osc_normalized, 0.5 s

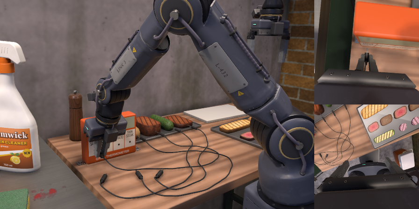R 377 17 327, 0 0 -100, 0 -100 0, 110. L 399 548 55, 37 13 -92, 33 -95 0, 12. Camera -410 639 412, 92 -30 -25, -30 -95 2

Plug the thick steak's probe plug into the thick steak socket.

[0.000, 0.000, 0.000, 0.000, 0.000, 0.000, -1.00, 0.069, 0.025, 0.003, 0.000, 0.000, 0.000, 0.99]
